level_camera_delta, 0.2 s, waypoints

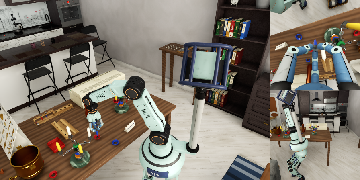R -325 936 1046, 0 100 1, -100 0 1, 13, tips 0 -14 146, 14 8 146, -12 7 146. Base. Camera 1230, -3 52 85, 100 6 0

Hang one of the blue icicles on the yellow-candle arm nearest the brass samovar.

R501500501500500500487t500510495i484493491m516492491 B523496514
